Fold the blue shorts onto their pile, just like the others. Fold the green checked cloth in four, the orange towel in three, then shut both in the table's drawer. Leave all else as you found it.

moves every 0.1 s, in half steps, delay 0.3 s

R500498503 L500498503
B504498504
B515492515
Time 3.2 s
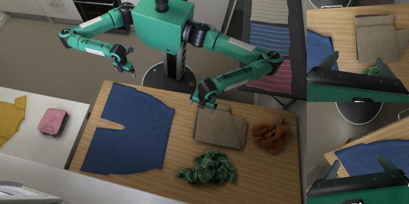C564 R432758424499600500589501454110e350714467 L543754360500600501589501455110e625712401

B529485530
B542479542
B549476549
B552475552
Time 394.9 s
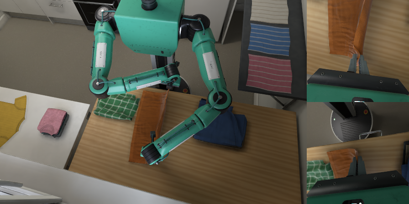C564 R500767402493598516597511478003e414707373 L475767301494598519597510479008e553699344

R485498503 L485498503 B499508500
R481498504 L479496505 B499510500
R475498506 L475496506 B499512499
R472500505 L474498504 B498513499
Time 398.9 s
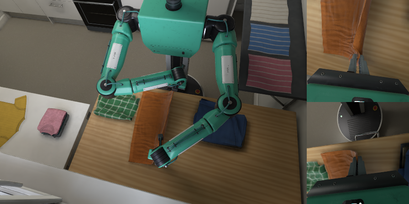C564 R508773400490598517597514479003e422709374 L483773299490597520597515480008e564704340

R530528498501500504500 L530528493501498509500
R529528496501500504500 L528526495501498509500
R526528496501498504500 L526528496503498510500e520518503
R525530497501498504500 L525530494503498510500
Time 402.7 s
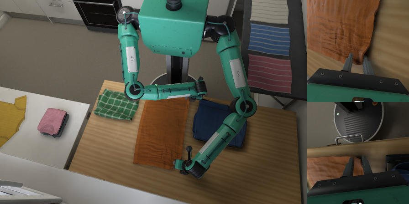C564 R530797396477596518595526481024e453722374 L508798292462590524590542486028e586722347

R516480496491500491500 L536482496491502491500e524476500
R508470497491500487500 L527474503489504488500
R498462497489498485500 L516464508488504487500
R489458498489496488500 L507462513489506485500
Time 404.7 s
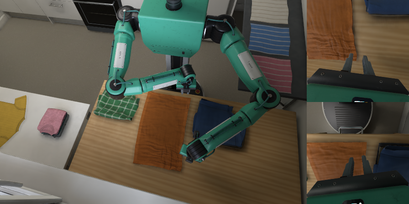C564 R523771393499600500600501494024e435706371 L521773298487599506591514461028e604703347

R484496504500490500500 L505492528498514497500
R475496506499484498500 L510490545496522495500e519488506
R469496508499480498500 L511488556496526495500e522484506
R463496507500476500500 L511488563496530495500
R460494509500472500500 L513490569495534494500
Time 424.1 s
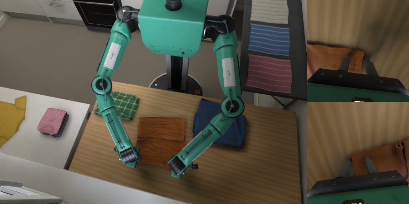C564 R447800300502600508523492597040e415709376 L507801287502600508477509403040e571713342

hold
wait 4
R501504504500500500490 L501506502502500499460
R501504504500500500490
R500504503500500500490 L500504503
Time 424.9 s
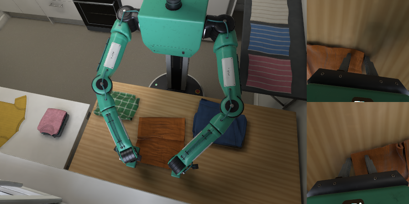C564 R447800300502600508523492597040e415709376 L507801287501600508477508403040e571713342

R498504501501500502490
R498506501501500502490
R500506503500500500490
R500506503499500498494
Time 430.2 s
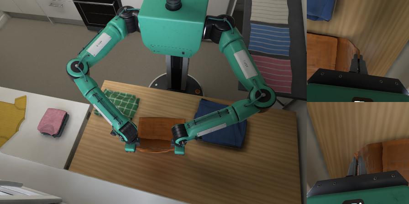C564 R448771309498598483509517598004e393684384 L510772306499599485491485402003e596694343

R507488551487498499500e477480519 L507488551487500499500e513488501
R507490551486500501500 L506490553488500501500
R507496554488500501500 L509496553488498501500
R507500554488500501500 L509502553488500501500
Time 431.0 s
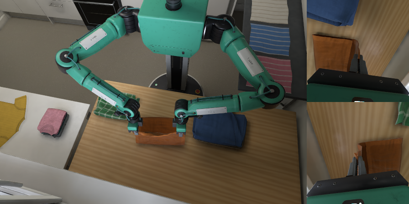C564 R451767330497595468508532594004e381677394 L513768327498595468492468406003e604692346

R508522549490500500500 L507522547490500500500
R506526550491500501500 L507526547490500500500
R505528545491500501500 L506528543490500500500
R505532541490498500500 L506534543491500501500
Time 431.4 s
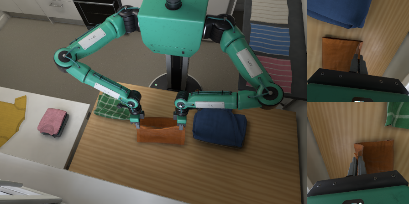C564 R452771340497592462507539592004e378679396 L514772338497592462492462408003e604695346

R505538538490498500500 L505536538491500501500e482530498
R506540535491500501500 L506540535491500501500
R505540531491500501500e503538498 L505542531490498500500
R505542528491500501500e502532496 L505544528491498501500
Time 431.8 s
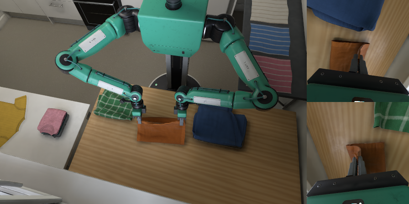C564 R453778349497590456506544589004e376685398 L516779346497590456493456411003e602701346

R503542525493498500500e503538500 L502542523493500500500
R502536520 L503536518494500499500
R501526514496500501500 L502526513496500501500
R501520509 L501520509
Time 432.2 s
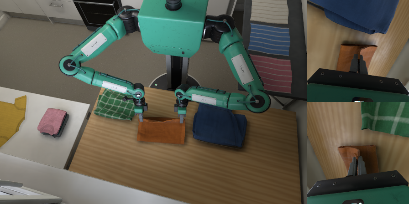C564 R454787355496587451506549587004e376693398 L516788352497587450494450413003e599708346

L502510506
R501502502
hold
hold
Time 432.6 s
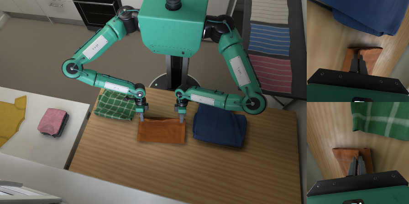C564 R454793358496586449506551586004e376699398 L517794355497586449494449414003e597714347

R500496507497500500500 L502498506
R501496514 L501496509
L501496509
hold
L500500503498498501500
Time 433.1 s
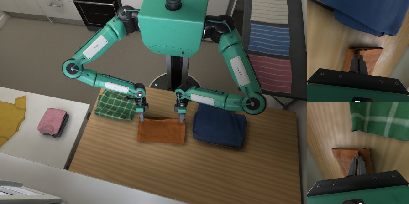C564 R454792358496586449506552585004e376700398 L517794355497586449494449414003e597714347

hold
hold
hold
hold
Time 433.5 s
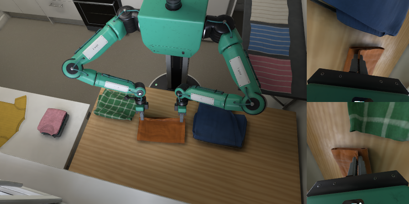C564 R454793359496586448506552585004e376700399 L517794356497586448495448415003e597714347

hold
R501498502500500500518 L501498502500500500519
hold
L502498503500502500500
L502498503
R500498503
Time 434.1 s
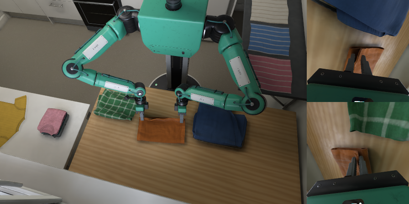C564 R454792359496586449506551586020e376700399 L517793356497586449495448414022e597715347

hold
hold
hold
R501496509 L501498509
R501494519 L501496519
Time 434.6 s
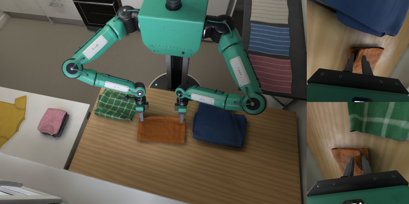C564 R454792359496586449506552585022e376700399 L517793356496586449494449414022e598714347

R504492529 L502492530
R504488536 L501486536e483502497
R502480538502500499500 L501480539502500499500
R502472538506500498500e496482505 L502474538504500499500
R503466532509500499500e498472501 L505470534509500499500
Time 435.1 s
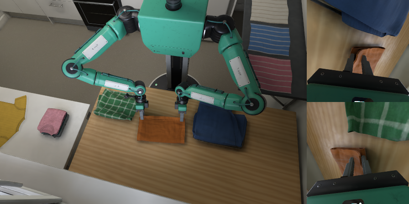C564 R454792363497586449506552586022e375701400 L517793359496586449494449414022e597715347

R504462529510500500500 L504464526509500499500
R503460525512500499500 L504460519512500499500
R502458520514500499500 L502458516516500498500
R500456517517500500500 L501456512519498499500
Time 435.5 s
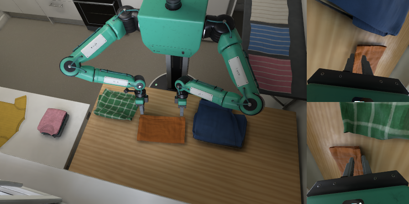C564 R455786370497587452506549587022e374698401 L517788367497587451494451413022e595714346

R501456514519500499500 L501456509519498499500
R500458510519500499500 L502460506517500500500
R500464507516500498500 L501466504516500498500
R501474504513500498500 L500472503513500498500
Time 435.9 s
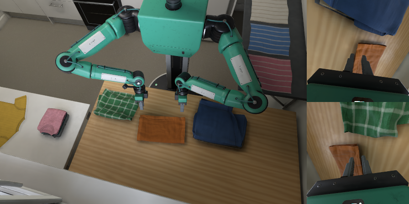C564 R455778374497592461506539592022e372690402 L518779370498592461494461408022e597709346

R500482503509500499500 L500480503509500499500
R500490500506500501500 L501490502504500499500
hold
R501498502
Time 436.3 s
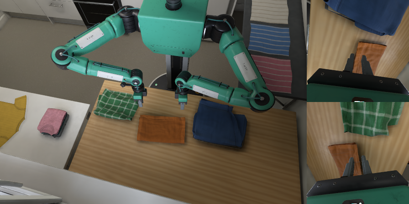C564 R455771376499596472507528596022e371682403 L518772371498596472493472404022e600704346

hold
hold
hold
hold
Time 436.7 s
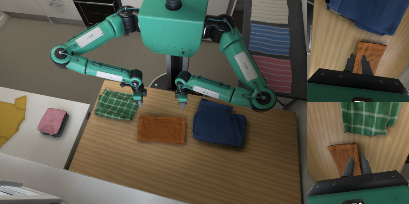C564 R455769375498597474507526596022e371681403 L518771371499597474493474404022e601703346

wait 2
B498499500
B491496500
B480491500
B469487500
B459483500
B451479500
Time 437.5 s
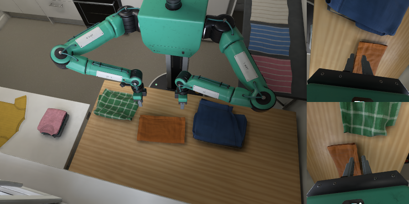C564 R455770376498597475507526596022e371681405 L518771371499597474493474404022e601703347

B445476500
B441474501
B438473501
B437473500
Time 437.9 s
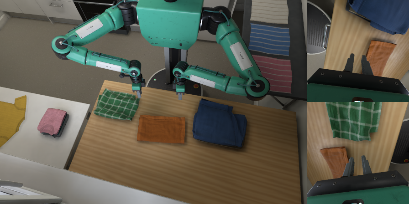C564 R452769394498597474506526596022e368681422 L515771389499597474493474404022e598703364

B438473500
L501500502 B441475500
B446477500
B453480500
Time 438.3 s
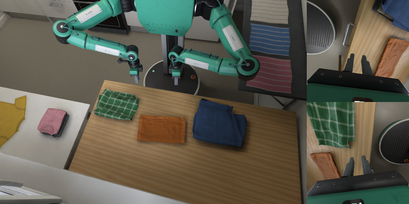C564 R447769421499597474506526596022e363681449 L510771417499597474493474404022e593703392

B461483500
B470487500
B480491500
hold
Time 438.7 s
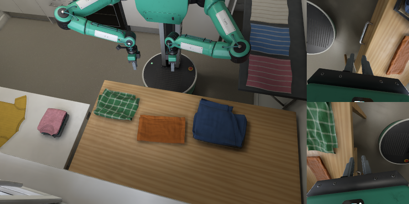C564 R443769446499597474506526596022e359681473 L506771442499596474493474404022e589703416

hold
hold
hold
hold
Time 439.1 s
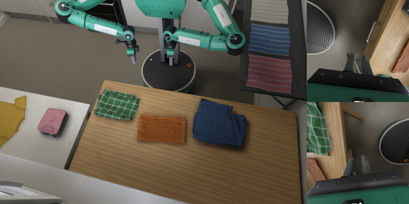C564 R441769456499597474506526596022e357681483 L504771452499596474493474404022e587703426

hold
hold
hold
L509506496496502501522
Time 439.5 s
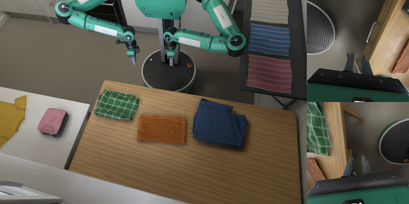C564 R441770455498597474506526596022e358681483 L504771451499597474493474404022e587703426

L521512492491504501500
L533520488484506502500
L538526485480508502500
L541532478478508504500
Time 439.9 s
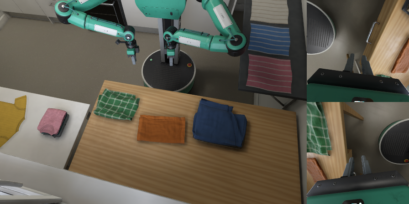C564 R441770455499597474506526596022e358681483 L505772450499596473493473404030e588703426

L541538475478508504500
L536542474478508504500
L530546473478508504500
L523548471478508504500e527520520
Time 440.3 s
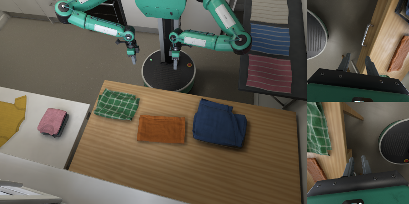C564 R441769455499597474506526596022e358681483 L512777447495592461489461409044e596706430

L521550470478506504500e522520516
L518550470481506504500e517522517
L515552469482506503500e515522514
L511552467484504504500
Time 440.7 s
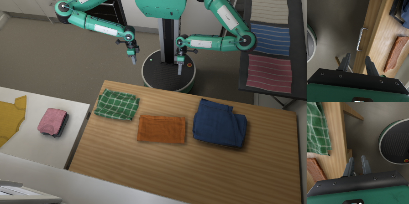C564 R441769455499597474506526596022e357681483 L519787441491584447485446417044e605710435

L505550469485504503500e510534517
L502546472488504504500e511540522
L500540476490502503500e503534515
L500530483
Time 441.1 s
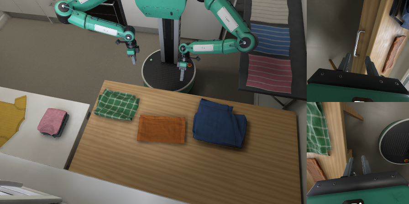C564 R441769455498597474506526596022e358681483 L522798434486576437484435425044e607715439

L497520490496500501500
L498510494
hold
hold
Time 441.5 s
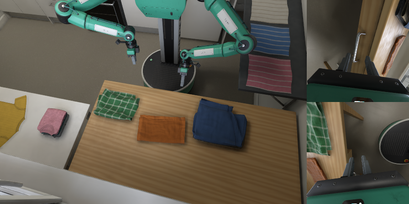C564 R441769455498597474506526596022e358681483 L522807428484572432483430430044e608722442

hold
L497502500500500500486
L496508495
L494516492
L495520489
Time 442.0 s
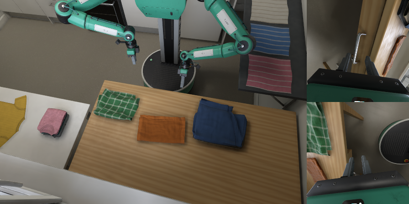C564 R441769455498597474506526596022e358681483 L522809427484571431484429431044e608723442

L495522486500502500500
L494522485
L494522482
L493522480
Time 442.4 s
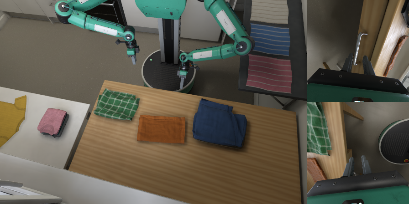C564 R441770455498597474506526596022e358681483 L521812426484571431484429431030e606725442

L495522479
L496520481
L494518482e484502492
L496514484
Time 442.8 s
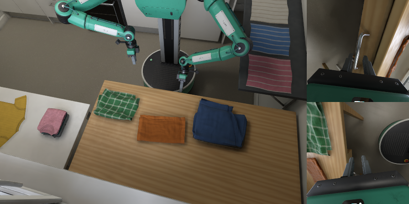C564 R441769455498597474506526596022e358681483 L520817421483571431483429431030e604726441

L496510488
L499506491
hold
L500500500
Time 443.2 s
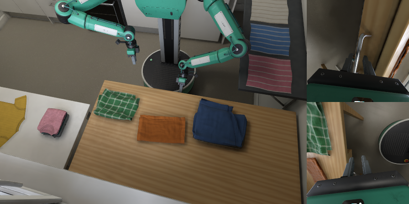C564 R441769455498597474506526596022e358681483 L519821417483571431483429431030e601727440

hold
hold
L500498503498500501470
hold
hold
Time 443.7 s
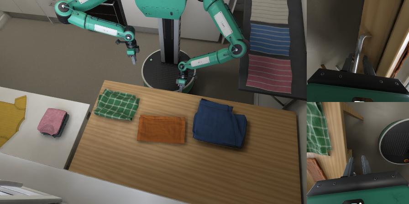C564 R441769455498597474506526596022e358681483 L519822416483571431483429431030e601728440

L499496498500500500500
hold
hold
L501496502
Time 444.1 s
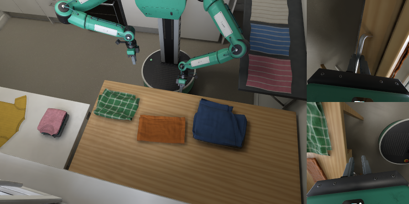C564 R441769455498597474506526596022e358681483 L519823416483571431484429431012e601728440

L502496506
L504496516
L507496527
L508496536
L509496540
L510496542
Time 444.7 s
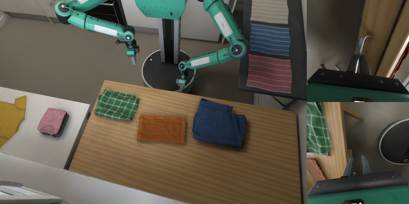C564 R441770455499597474506526596022e357681483 L519823417483571431484429431012e601728440

L510496542
L510496542
L510496542
L510496542
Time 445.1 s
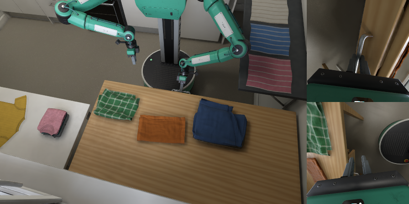C564 R441770455498597474506526596022e357681483 L520822423483570431484429431012e603730442

L510496542
L510496542
L510496542
L510498542
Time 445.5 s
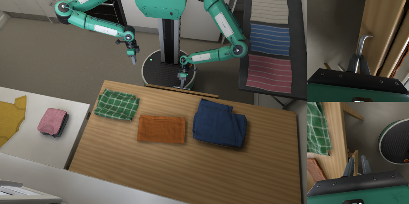C564 R441770455499597474506526596022e358681483 L522822430483570431484429432012e605732444

L512498543
L512498543
L512498543
L510498542
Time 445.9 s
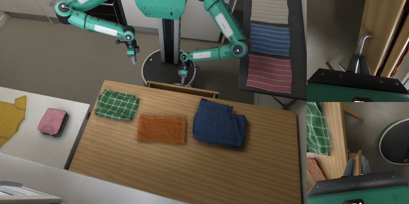C564 R441770455499597474506526596022e358681483 L523822436483570431484429432012e606734447

L510498542
L510498542
L510498542
L512498543
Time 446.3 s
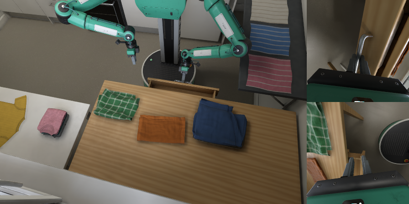C564 R441770455499597474506526596022e358681483 L525822443483570431484429432012e608736449

L510498542
L510498542
L512498543
L512498543
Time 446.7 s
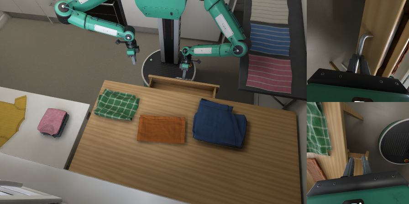C564 R441770455499597474506526596022e358681483 L527822449483570430484428432012e609738452

L512498543
L510498542
L510498542
L510498542
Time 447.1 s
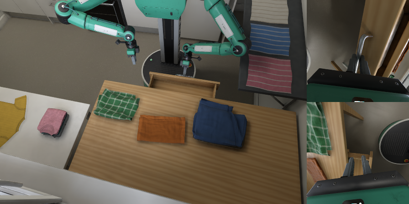C564 R441770455499597474506526596022e358681483 L528822456483570430484428432012e610741454

L510498542
L510500542
L511500539
L509500533
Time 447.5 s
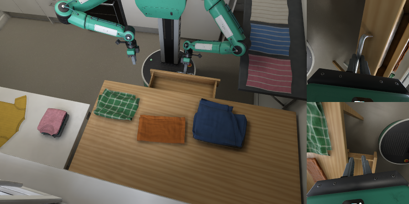C564 R441770455499597474506526596022e358681483 L530822462483570430484428432012e610743457

L507500527
L505500521
hold
hold
